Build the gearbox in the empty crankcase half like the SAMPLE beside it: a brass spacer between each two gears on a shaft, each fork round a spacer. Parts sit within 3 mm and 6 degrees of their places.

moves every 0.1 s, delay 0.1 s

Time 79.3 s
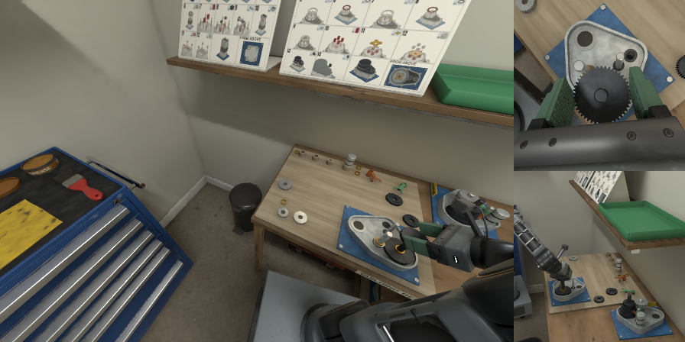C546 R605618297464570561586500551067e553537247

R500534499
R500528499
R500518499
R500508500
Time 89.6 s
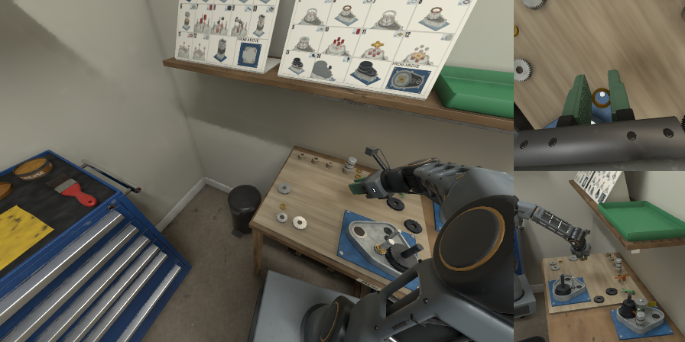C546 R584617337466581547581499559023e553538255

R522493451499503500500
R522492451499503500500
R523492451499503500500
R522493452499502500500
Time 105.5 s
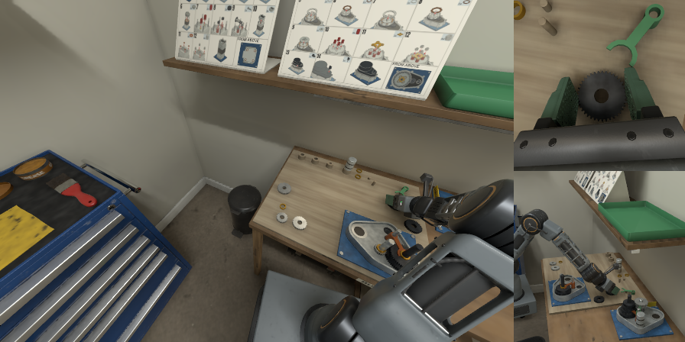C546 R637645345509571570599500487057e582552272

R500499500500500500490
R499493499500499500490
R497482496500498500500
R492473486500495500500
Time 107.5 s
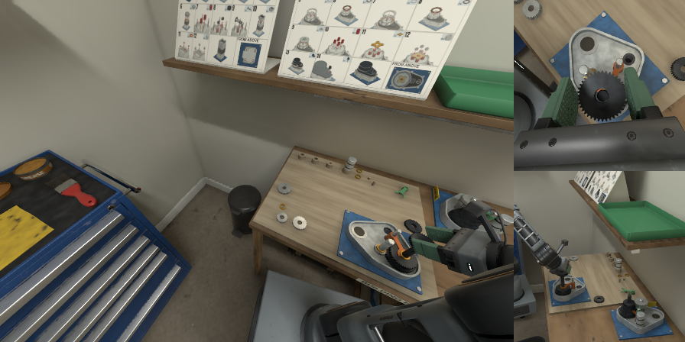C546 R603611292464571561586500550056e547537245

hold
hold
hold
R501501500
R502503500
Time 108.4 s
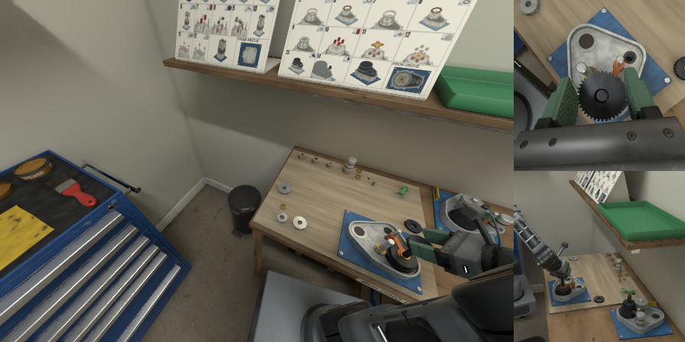C546 R604615292464571561586500551056e549537245

R500525499
R500527500
R501522500
R500514499
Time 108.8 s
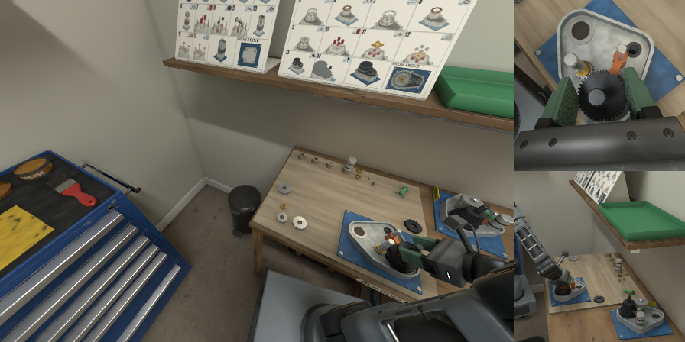C546 R604626291464570561586500551056e556537247

R499506499
R500501500
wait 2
R500500500500500500510
R500499500500500500509
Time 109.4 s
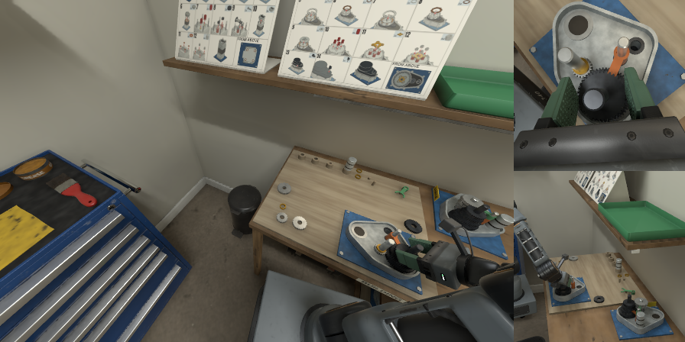C546 R603629291464571561586500551056e558538247

hold
R500496500
R500486501
R501474504
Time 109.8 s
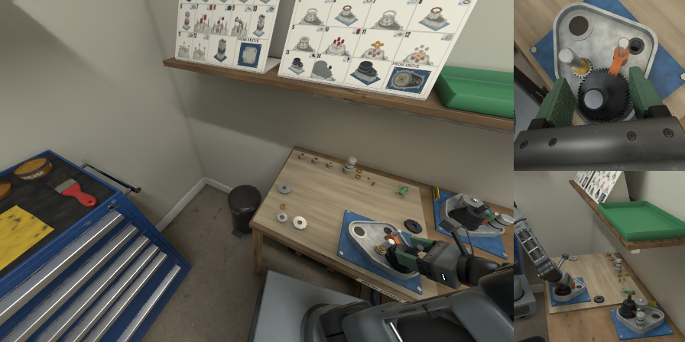C546 R603628291464570561586500551065e558538247

R502466516
R504465529500501500500
R505476542
R506490550500501500500
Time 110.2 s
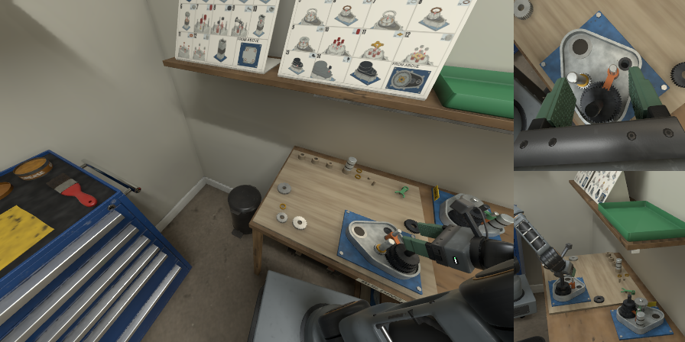C546 R605615298465571561586500550065e552537246

R508498554
R508501555501501500500
R508502555501502500500
R508502554
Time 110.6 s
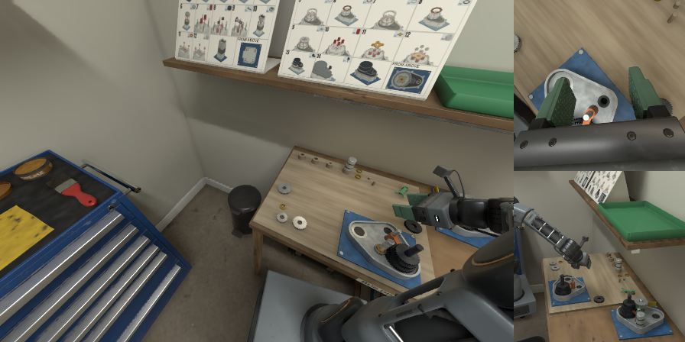C546 R608612321465571561587500550065e559538253

R508502555501502500500
R508502554
R508502555
R508502555500502500500
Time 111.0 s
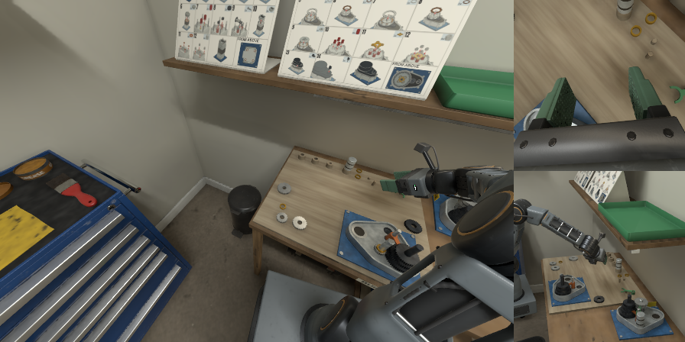C546 R612613345466571562588500548065e568543264

R508503554
R508503554501502500500
R508504555
R508507554
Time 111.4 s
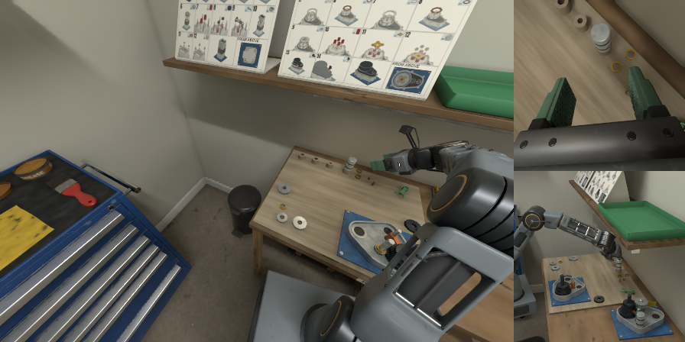C546 R615614369467571562589500546065e576552279

R508520547501501500500
R507533538
R505540523500501500500
R502542510
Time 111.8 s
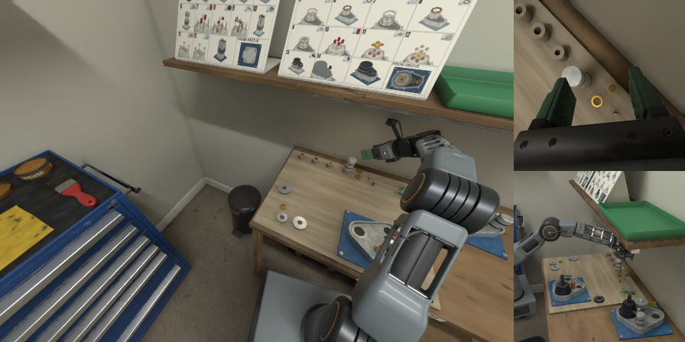C546 R618621390468571563589500546065e583567293

R501534502
R501528500
R499523502
hold
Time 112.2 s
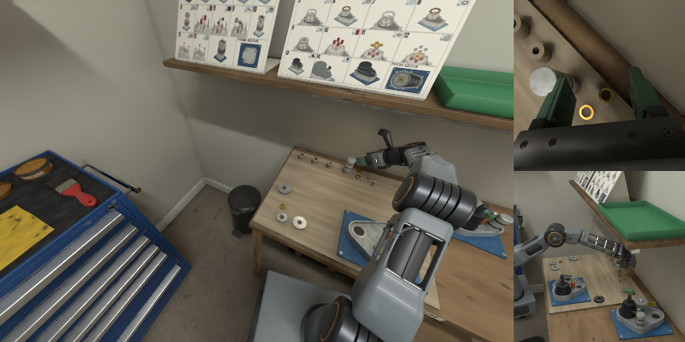C546 R619635392467571563589501545065e585574297

hold
hold
R500501500500500500476
hold
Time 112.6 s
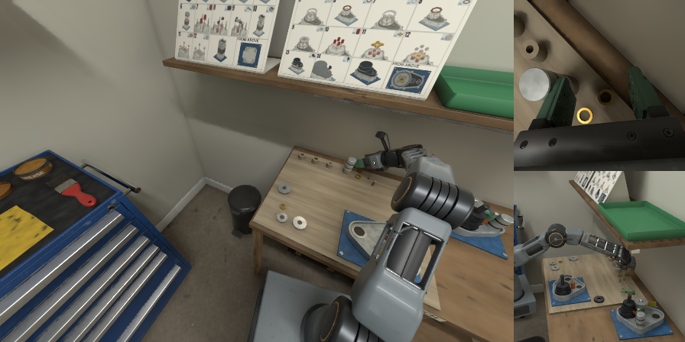C546 R619636393468571563589500545065e585574297

hold
hold
hold
hold
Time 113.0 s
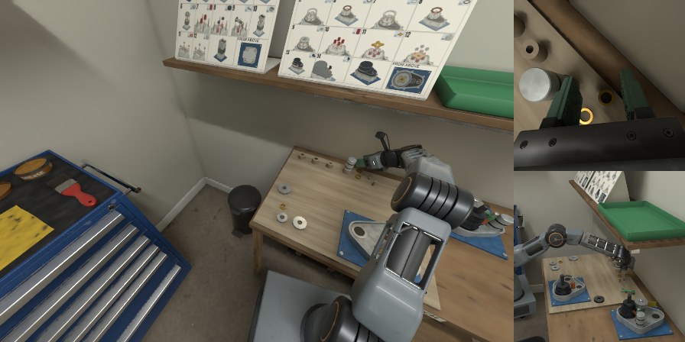C546 R619637393468571563589501545044e585574297

R501501499
R502510498
R503520498
R502521499
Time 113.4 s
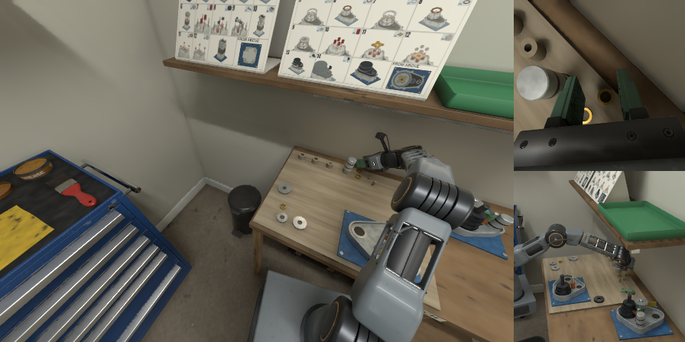C546 R619638392468571563589500545041e585575298

R500517499
R500509500
R500503500
hold
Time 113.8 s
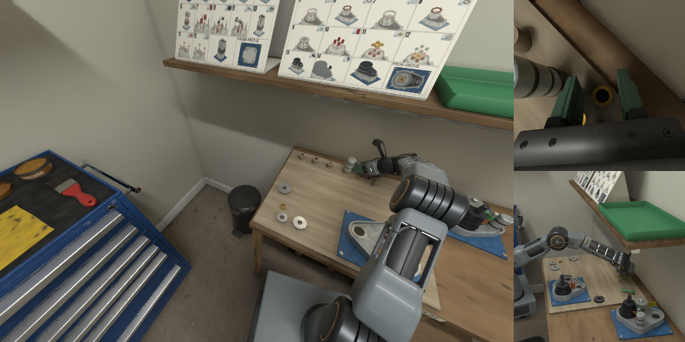C546 R619646392468571563589500545041e587577299

hold
R500500500500500500460
hold
hold
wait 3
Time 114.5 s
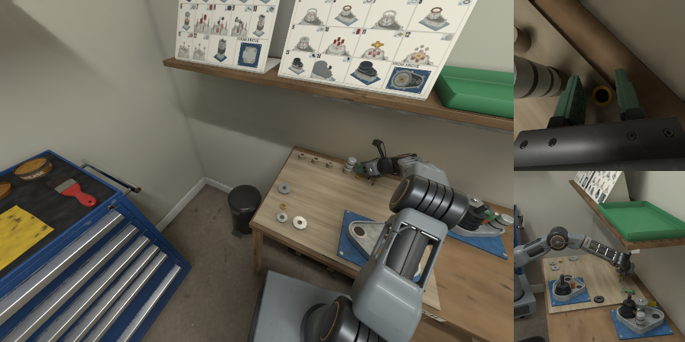C546 R619646392468571563589500545032e587577299

hold
hold
R500498499
R499489496
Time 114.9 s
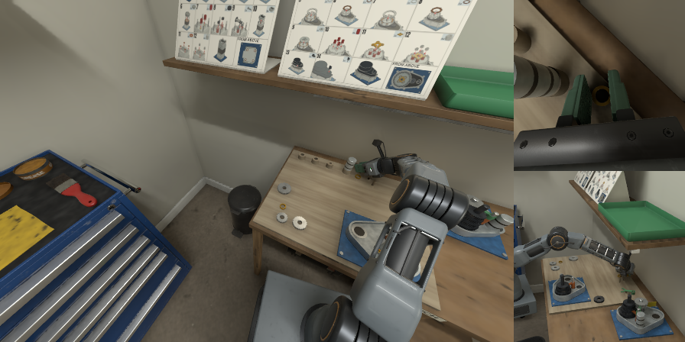C546 R619646392468571563589500545023e587577299

R498479489
R496476473
R494480459500499500500
R494481453
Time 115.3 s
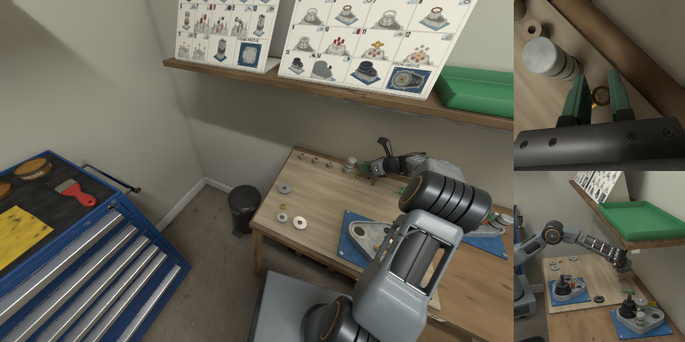C546 R618637383468571563589500545023e584569294

R493482452499498500500
R493482451
R493482451
R493481451500499500500
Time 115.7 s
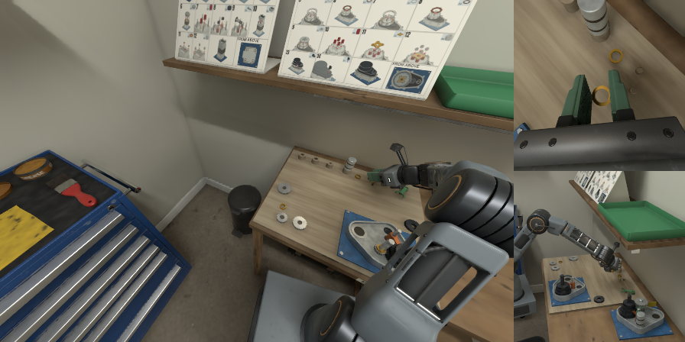C546 R615629362467571563589500546023e579554280

R492481451500498500500
R492482452
R493482452
R493482451499498500500
